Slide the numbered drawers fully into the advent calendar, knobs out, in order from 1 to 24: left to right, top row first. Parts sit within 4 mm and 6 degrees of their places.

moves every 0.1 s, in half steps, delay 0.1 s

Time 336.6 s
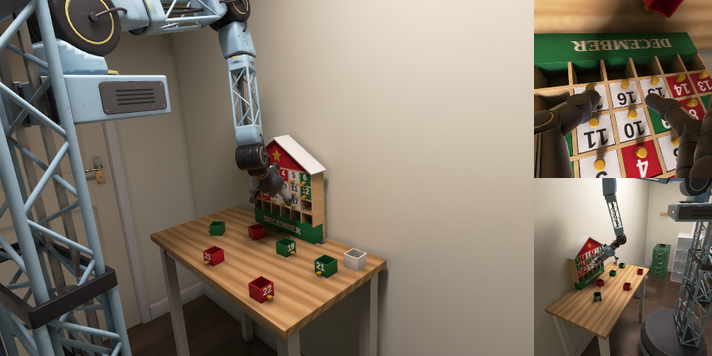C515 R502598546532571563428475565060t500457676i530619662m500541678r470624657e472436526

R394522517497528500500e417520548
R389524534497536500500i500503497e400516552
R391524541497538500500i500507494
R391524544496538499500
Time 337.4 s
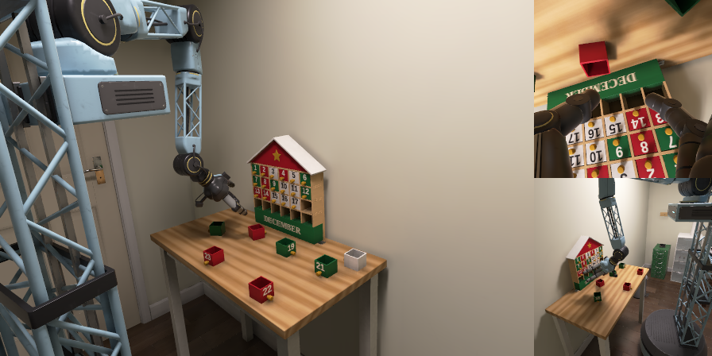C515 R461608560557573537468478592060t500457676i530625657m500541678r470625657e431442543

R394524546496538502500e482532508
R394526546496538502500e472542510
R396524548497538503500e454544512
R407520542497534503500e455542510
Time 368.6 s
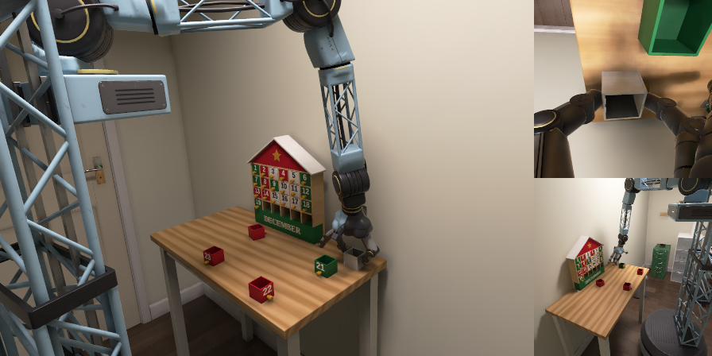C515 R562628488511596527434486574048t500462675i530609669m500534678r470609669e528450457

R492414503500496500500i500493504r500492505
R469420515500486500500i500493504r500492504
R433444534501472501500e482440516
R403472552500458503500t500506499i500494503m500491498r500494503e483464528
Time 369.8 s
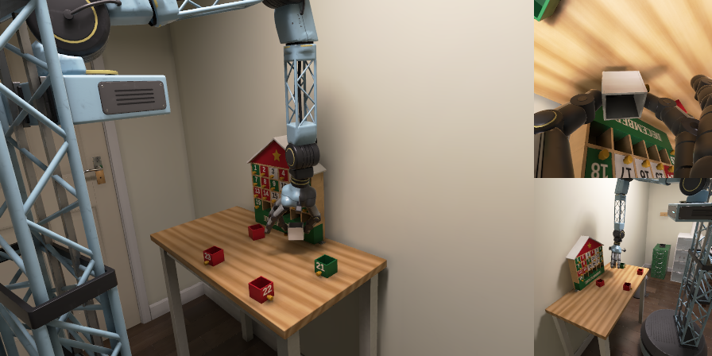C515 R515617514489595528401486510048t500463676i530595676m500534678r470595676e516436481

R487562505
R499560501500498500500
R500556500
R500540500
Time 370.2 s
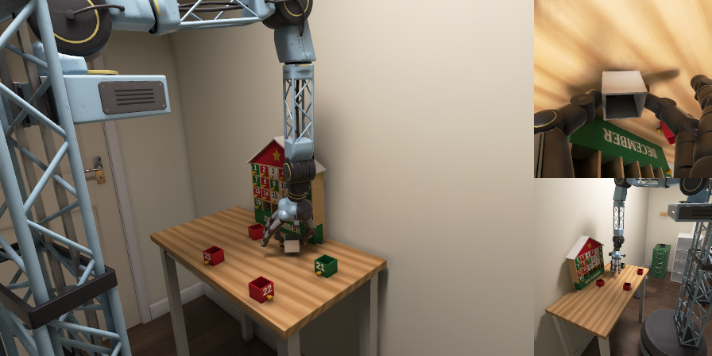C515 R513629514488595527401486507048t500463676i530595676m500534678r470595676e516448484

R500520500
hold
hold
Rt500503499m500495499
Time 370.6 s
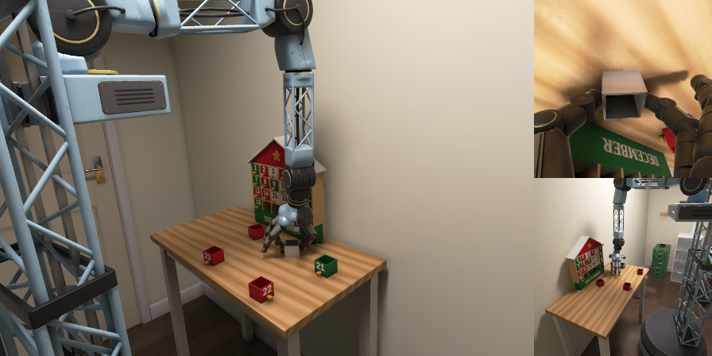C515 R513632514489595527401486507048t500463676i530595676m500534678r470595676e516451485

Rt500501500m500499500
Rt500499500m500501500
Rt500499500
Rt500499500m500501500
Rt500498500m500501500
Rt500494500i500502499m500505500r500502499
Ri500515492m500505500r500515492
Rt500496500i500520489r500517491
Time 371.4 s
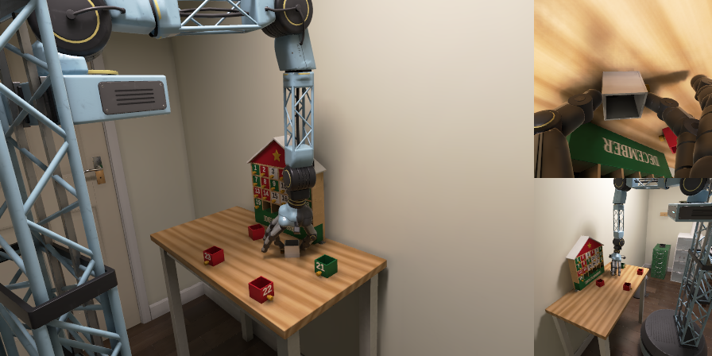C515 R513632514489595527401486507058t500458676i530598675m500539678r470598675e516451485

Rt500499500i500520488r500516490
Ri500516489r500515489
Ri500511491r500512490
Rr500510492
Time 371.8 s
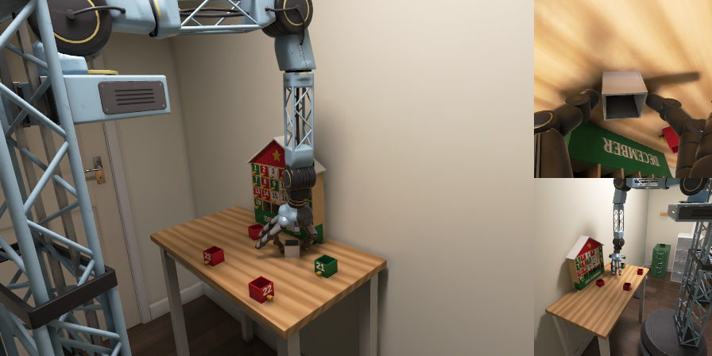C515 R513632514489595527401486507061t500457676i530621661m500541678r470619662e516451485

Rr500506495
Ri500502498
R500484500
R500458500
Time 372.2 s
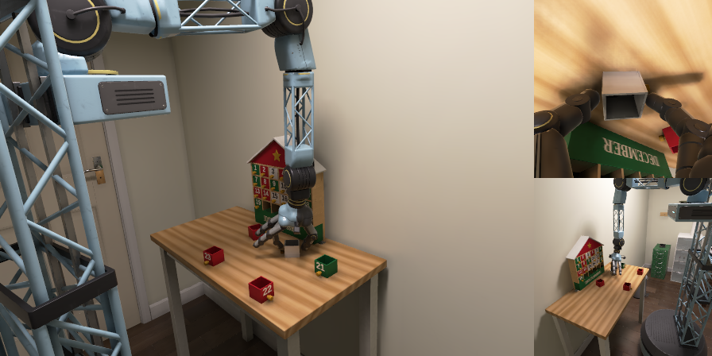C515 R513631514488595527401486507061t500457676i530624657m500541678r470624657e516450485

R497438500503508500500
R493436499507520501500e482436511
R487446499509532503500e469452534
R486468501511542500500e454474561
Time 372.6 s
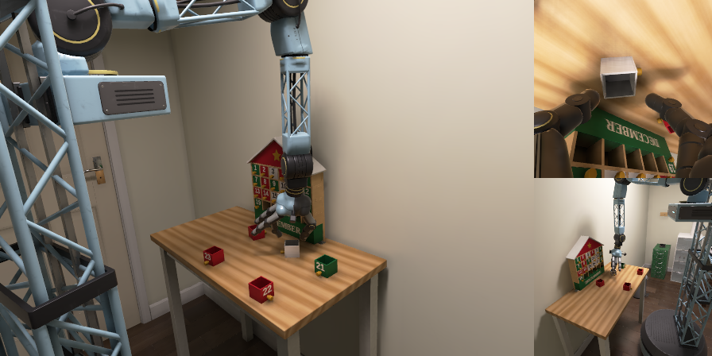C515 R512619514492594532403485519061t500457676i530624657m500541678r470624657e512438488

R486486501513548498500e454496564
R486496501514550497500e461512557
R486496501515554495500e466518548
R486498501515558492500e466522548
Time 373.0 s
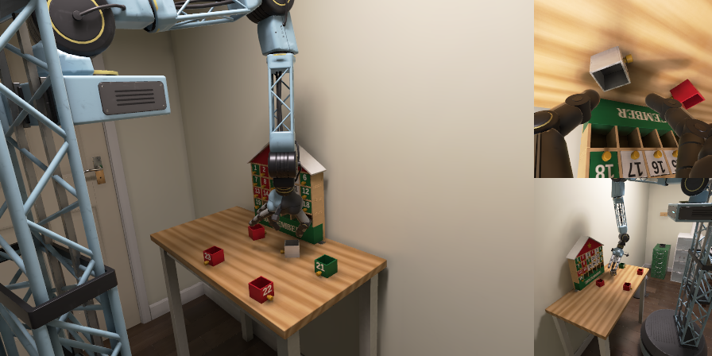C515 R510616515507591541416483551061t500457676i530624657m500541678r470624657e504438499

R483502501515562490500e465528549
R480502501515562487500e462532552
R480500501514564485500
R480500504512564484500
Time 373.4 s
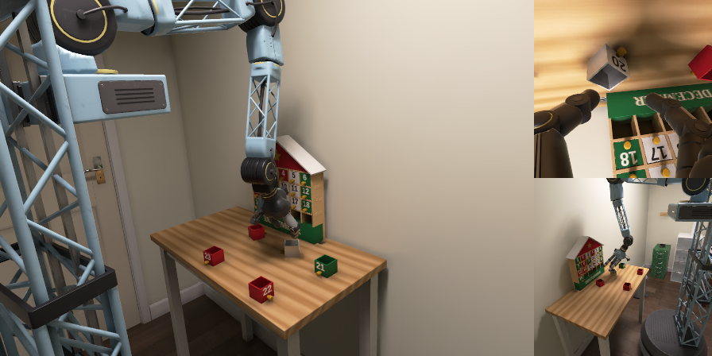C515 R508616515533585541444482581061t500457676i530624657m500541678r470624657e497444508

R480502504509564484500
R480500506508564483500e445532553
R482502505506558484500e438530555
R483502503504546487500e438522552
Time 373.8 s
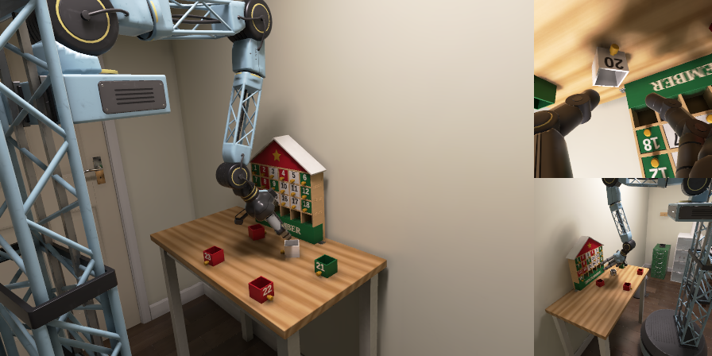C515 R505615515557578526482481596061t500457676i530624657m500541678r470624657e487450518

R487500505501532490500
R492500503500516494500
hold
hold
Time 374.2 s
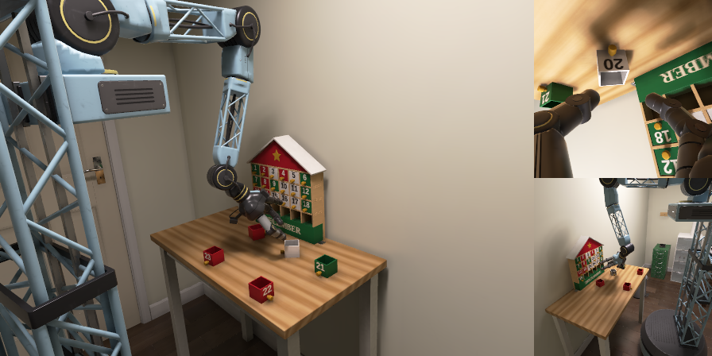C515 R504615515563575518495480598061t500457676i530624657m500541678r470624657e481451523

hold
hold
R515516498
R528532496
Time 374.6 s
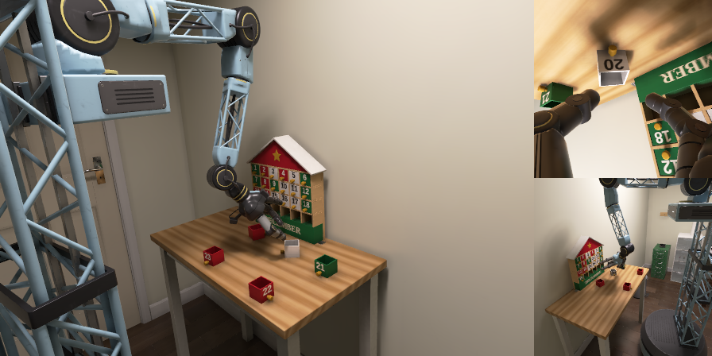C515 R505616515564575518495481598061t500457676i530624657m500541678r470624657e481452523

R528542496
R518542498
R507542498
R501542499
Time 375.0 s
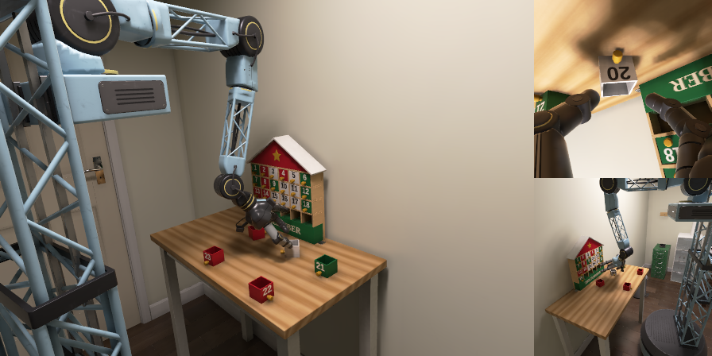C515 R509625514564575518495481598061t500457676i530624657m500541678r470624657e483461522

R500540500e501540499
R500536500e504536496
R500522500e503522497
Re500506500
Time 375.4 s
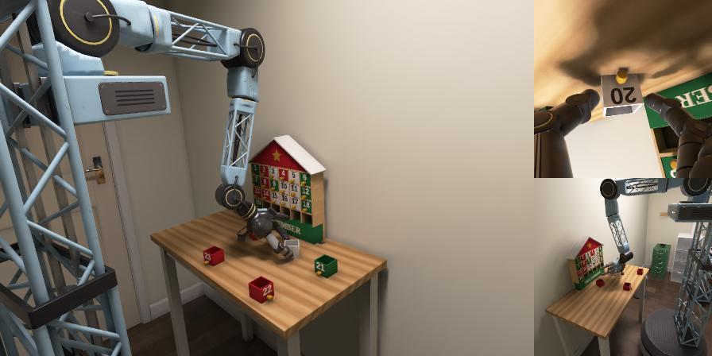C515 R509632514564575518495481598061t500457676i530624657m500541678r470624657e483468522

hold
hold
Rt500501500m500498500
Rt500505500m500495500
hold
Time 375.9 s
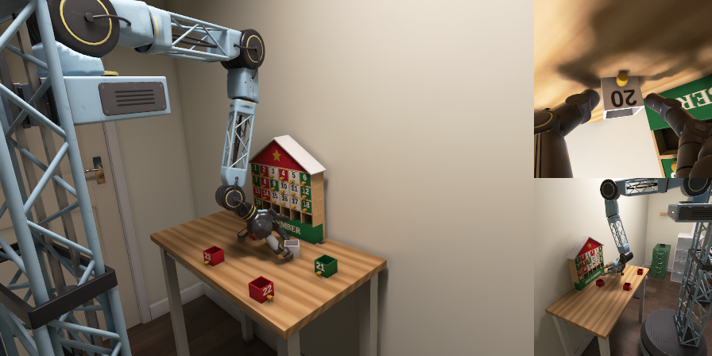C515 R509632514563575518495481598060t500457676i530624657m500540678r470624657e483468522

Rt500505500m500495500
Rt500505500m500495500
Rt500505500m500495500
Rt500501500m500499500
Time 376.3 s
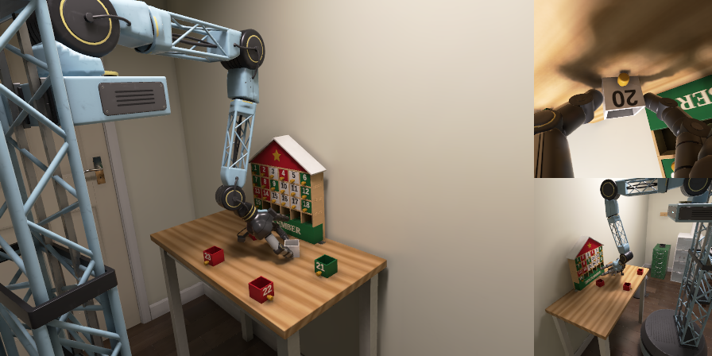C515 R509632514563575518495481598049t500462676i530624657m500535678r470624657e483468522

Rt500502500i500497503m500495499r500497503
Ri500494505r500493506
Rt500503500i500493506m500494499
Rt500503499i500492506r500494505
Ri500492506r500494504
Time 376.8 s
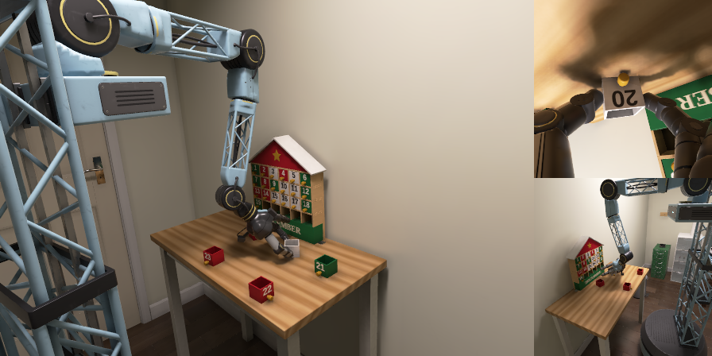C515 R509632514563575518495481598049t500462676i530618663m500534678r470618663e483468522

Rr500495504
R500496500t500505499m500494499
R500470500t500509498i500496502m500488497r500495503
R500440500t500513497i500494504m500481495
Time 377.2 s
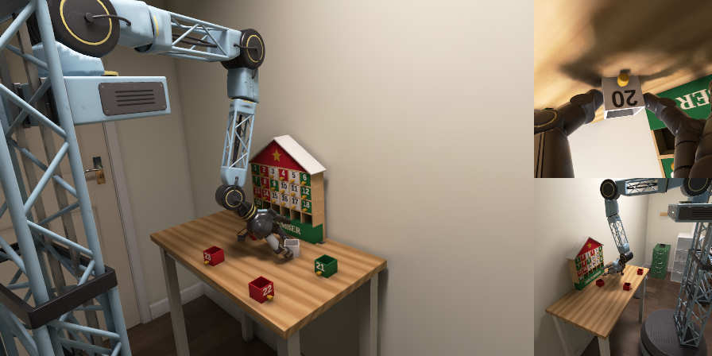C515 R509630514563575518495481598048t500463676i530611667m500534678r470613667e483466522

R497418503t500513497i500492505m500480495r500494504e501416499
R489414512499494499500t500514497i500492505r500492505e496416499
R470434541498478496500i500492505m500481495r500492505e472440515
R449462570498460493500i500493504r500493504
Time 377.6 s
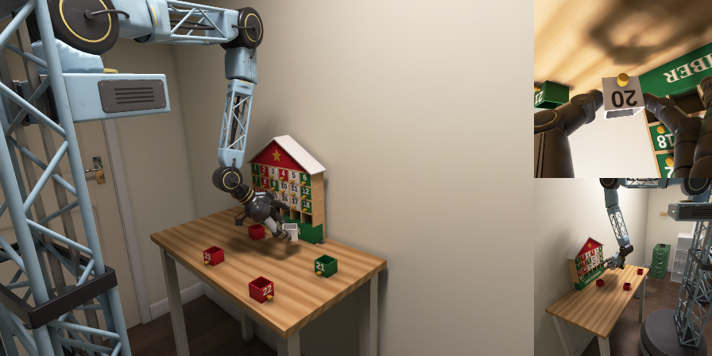C515 R506614518563575522488481597046t500463676i530602673m500533678r470604672e481450523

R434486595501448490500i500495503r500495503
R429502600502442489500
R427510602502440489500e438530538
R426510603504440490500
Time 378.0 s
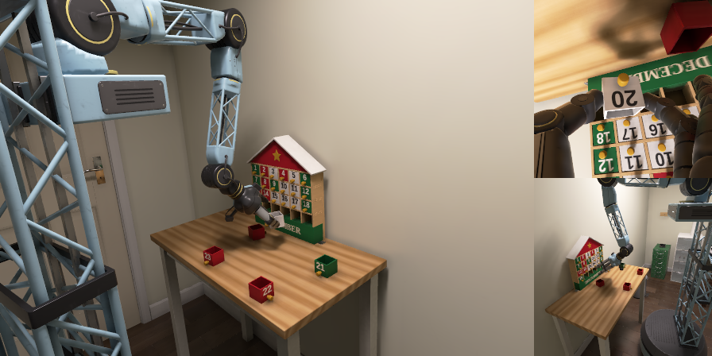C515 R492613538554570546451483585046t500463676i530598676m500533678r470599675e467452532

R432510603505440491500
R437510600507442493500
R454508591505452494500
R476506579505464494500e485510508
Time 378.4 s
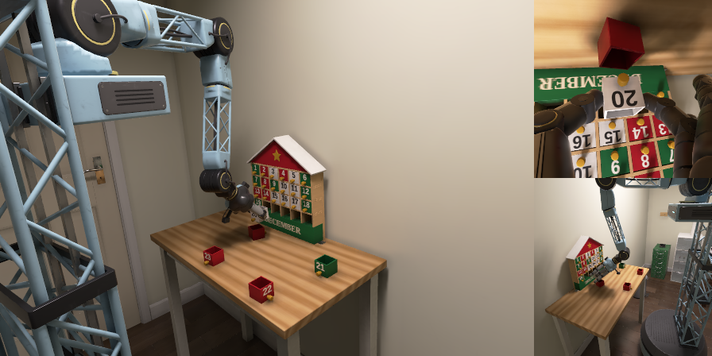C515 R479615559537566566421485559046t500463676i530597676m500533678r470599675e457456537

R507502561504478498500
R526502540
R525500520
R510500507
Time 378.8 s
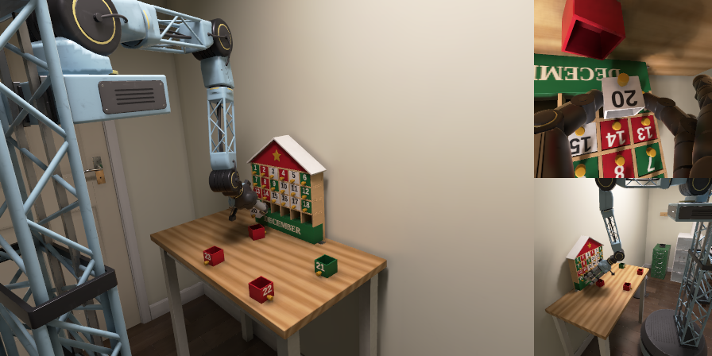C515 R482616569530565570416484551046t500463676i530597676m500533678r470599675e458456536

hold
hold
hold
hold
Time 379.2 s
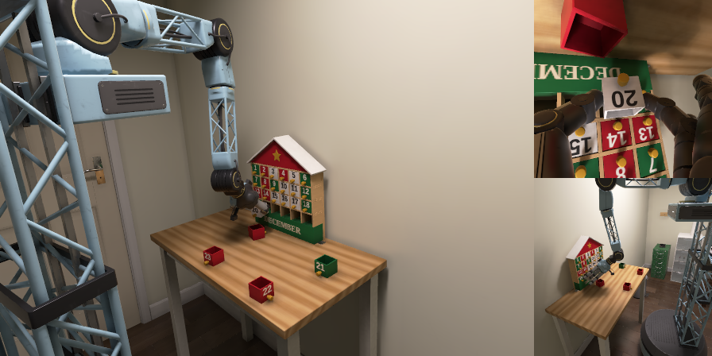C515 R482615569530565570416484551046t500463676i530597676m500533678r470599675e458456536

R501500501
R506502505
R510502507500500497500
R510502507
R509502505
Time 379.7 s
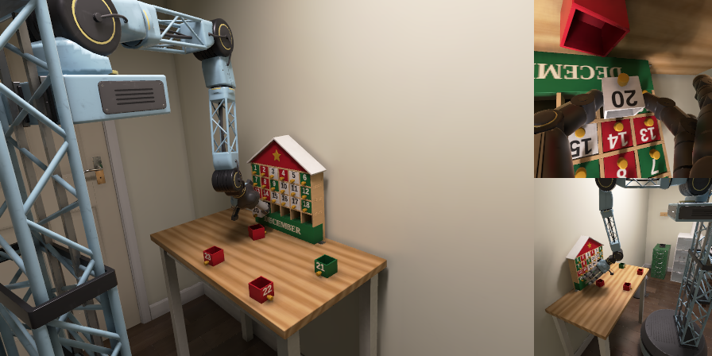C515 R483616570531564570415485551046t500463676i530597676m500533678r470599675e458457536

R510504504499500501500
R511502502497502503500
R509498505496504504500
R506494508493508507500
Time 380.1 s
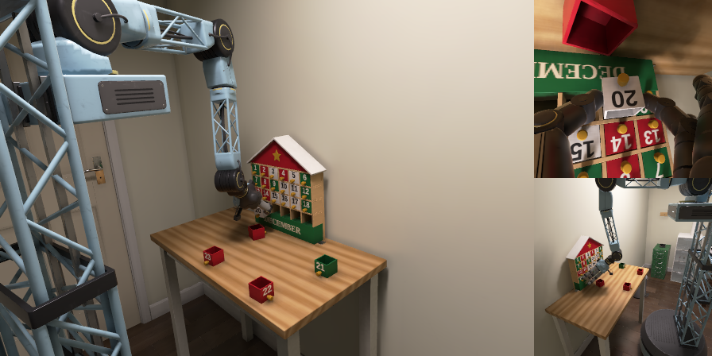C515 R485617571531566569416485552046t500464676i530597676m500533678r470599675e459456536

R506494511492510509500
R506494511492510509500
R506494511493510507500
R506494511493510507500
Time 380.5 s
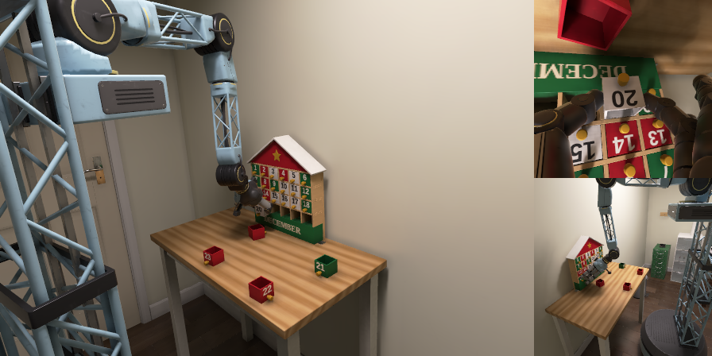C515 R486616573531571563421483558046t500464676i530597676m500533678r470599675e459451535

R505496510495508506500
R506496508
R505498507499502501500
R506500505
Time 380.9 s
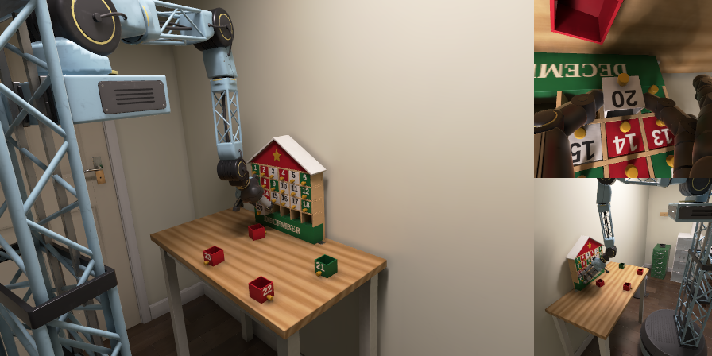C515 R488615575532573560424482562046t500464676i530597676m500533678r470599675e459448535

R504500504
hold
hold
hold
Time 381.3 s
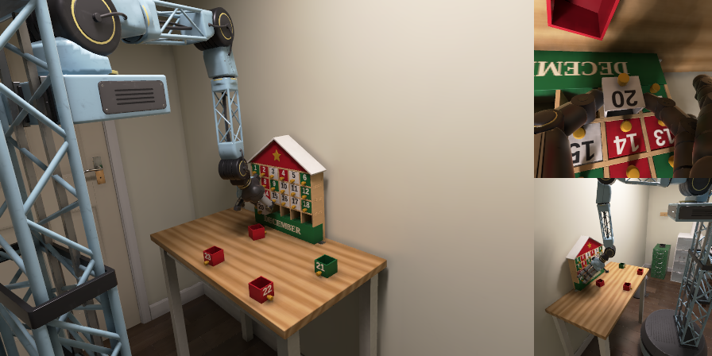C515 R488615575532574560424482563046t500463676i530597676m500533678r470599675e460448535

Rt500506499m500491498
Rt500501500m500499500
Rt500499500m500501500
hold
Rt500499500m500500499
Rt500499500m500501500
Rt500495500i500502499m500505500r500502499
Rt500493500i500514492m500507500r500513492
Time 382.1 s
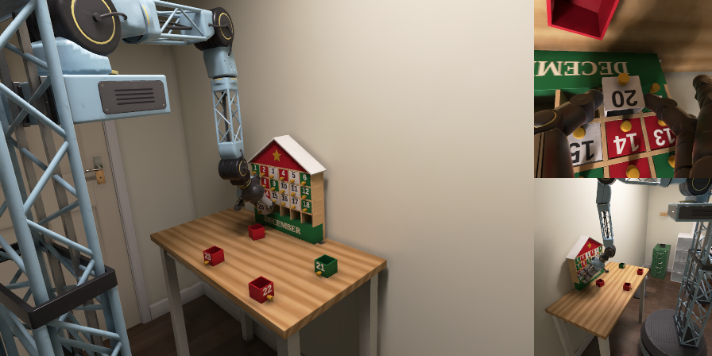C515 R488615575532574560424482563051t500461676i530598676m500536678r470599675e460448535

Rt500495500i500516490m500505500r500519487
Rt500498500i500515490m500502500r500519487
R491496492501502501500i500512491r500514489
R475492480506502503500i500512491r500508493
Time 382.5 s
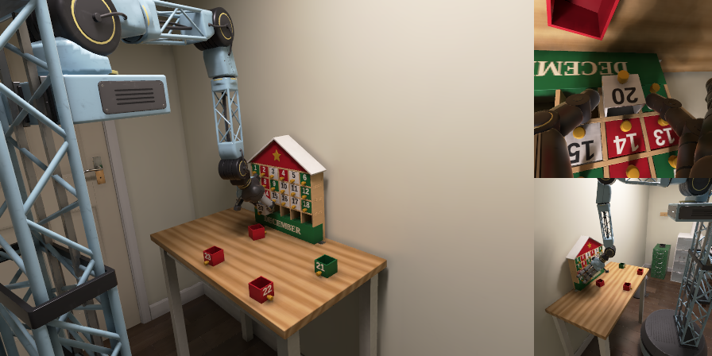C515 R488615575532574560424482563061t500457676i530613666m500541678r470618663e460448535

R462488473509502505500i500509492r500505496
R455488478509502505500i500506495e506500497
R456490500507502504500e496500502
R456496527
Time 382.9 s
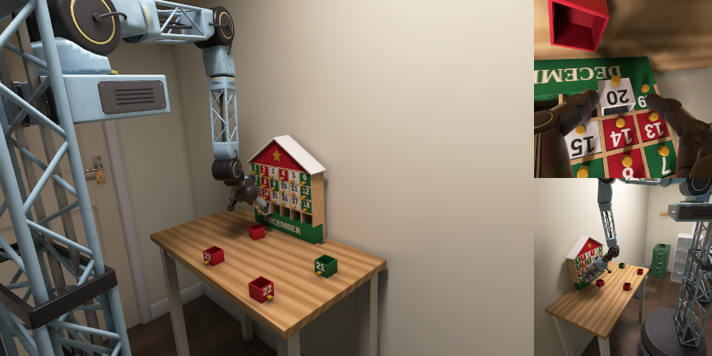C515 R480613571531571563426476563061t500457676i530624657m500541678r470625657e460448535

R470498541
R493498540
R515496531
R524496525
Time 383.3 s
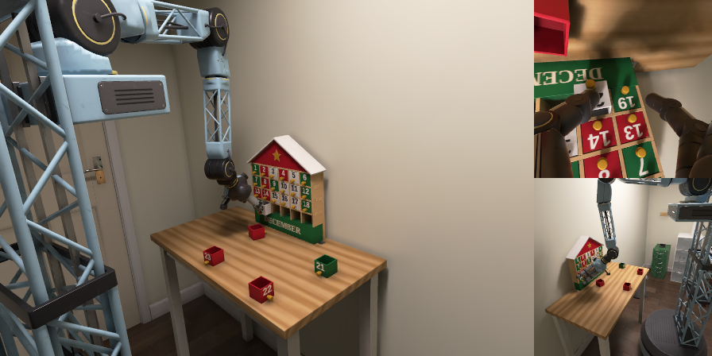C515 R476612579531571564426476563061t500457676i530625657m500541678r470624658e456447536

R526496522
R528496523t500501500
R522496518
hold
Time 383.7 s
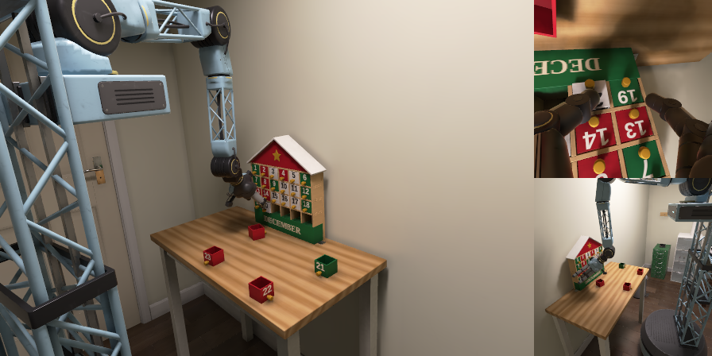C515 R481611583530571563426475563061t500457676i530625657m500541678r470624658e458446536

hold
hold
R484498485
R466498463e496500502
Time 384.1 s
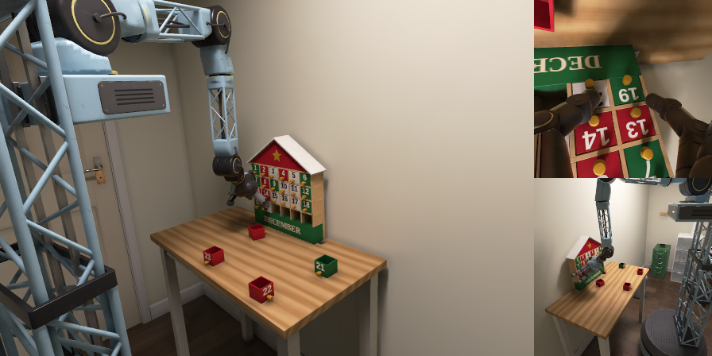C515 R481611583531571563427475563060t500457676i530625657m500541678r470624658e457446536

R468502435r500501499e504504498
R493504417500500500500
R523504401
R547506396497500500500
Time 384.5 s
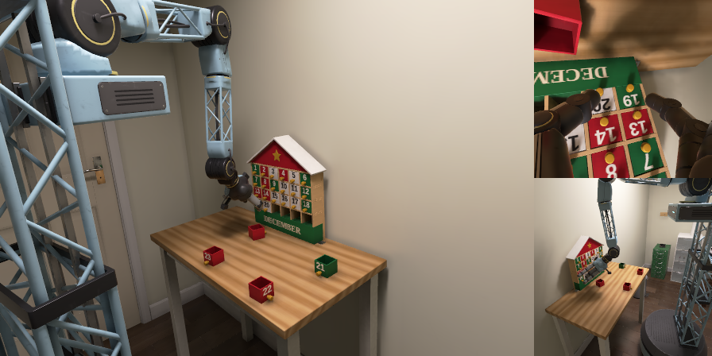C515 R477611569531571563427475563060t500457676i530625657m500541678r470624658e461447534

R560506392
R562506391499502499500e567514466
R564506390499502499500e572516460
R565504391
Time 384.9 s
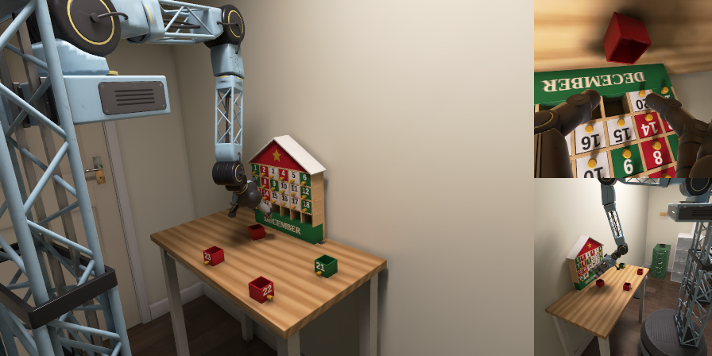C515 R489612547531572562427477564060t500457676i530625657m500541678r470624658e474450527

R565506391497500500500
R565506391
R562506391496502499500
R564504390
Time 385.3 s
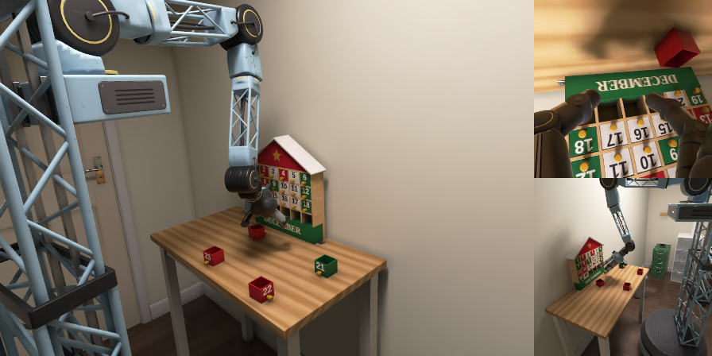C515 R502613525531573561427478565060t500457676i530625657m500541678r470624658e487454519

R564504393e566518444
R565506391497502500500
R565506391
R564504393
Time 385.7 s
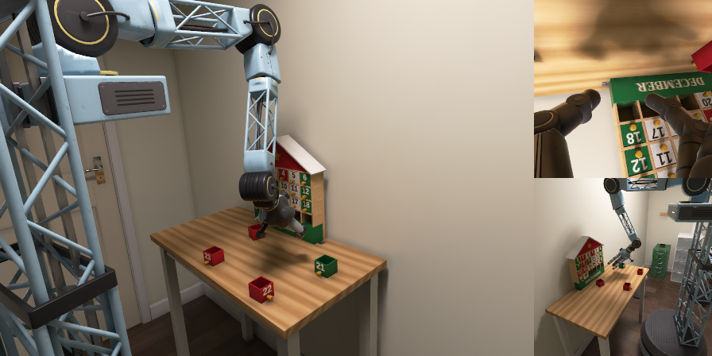C515 R515614502532574559428479566060t500457676i530625657m500541678r470624658e500458507

R562504394499500499500
R558504399496502499500
R548502416
R534502439
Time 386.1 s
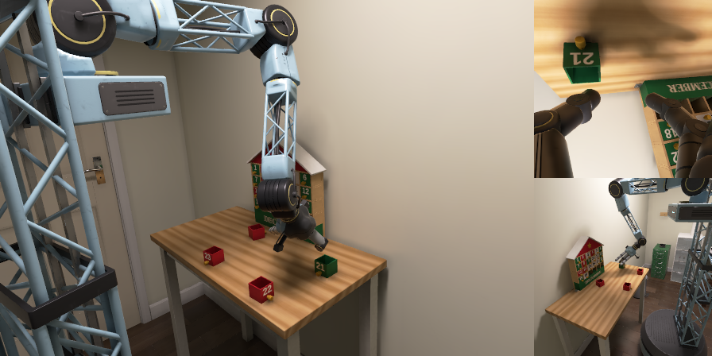C515 R528615481533575557428480567060t500457676i530625657m500541678r470624658e509462496

R519502468
hold
R500500500
hold
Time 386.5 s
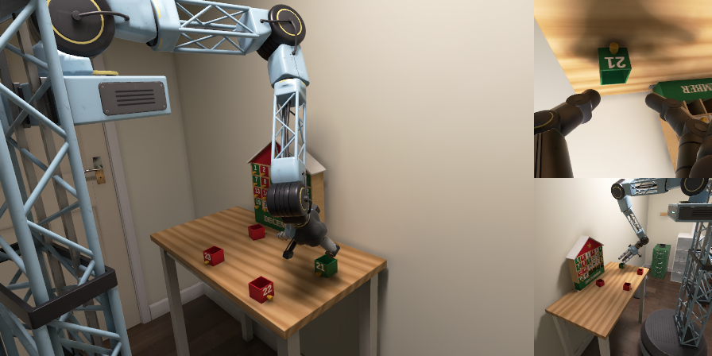C515 R531615475533575557428481567060t500457676i530625657m500541678r470624658e511463493

R501504501
R512522508
R520542516
R517552513
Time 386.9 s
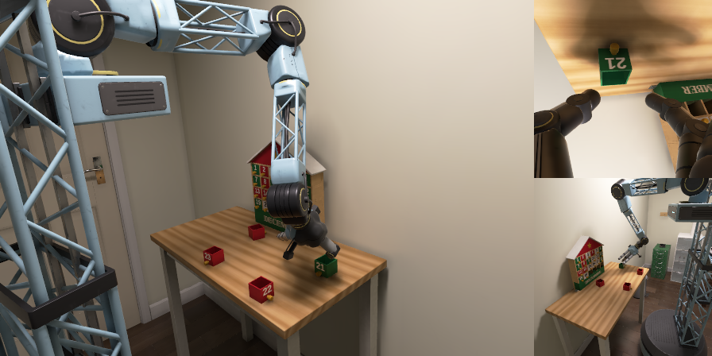C515 R532618476533575557428481567060t500457676i530625657m500541678r470624658e511466493

R507554507
R500552500499500499500
R499548499
R500530500
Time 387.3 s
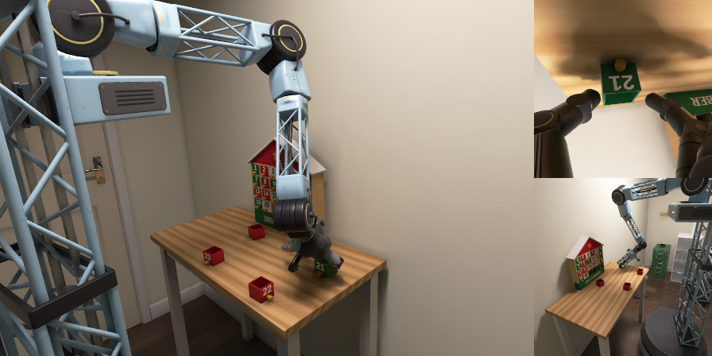C515 R534629478533575557428481567060t500457676i530625657m500541678r470624658e511476492

hold
R500500500
hold
Rt500502500m500498500r500501499
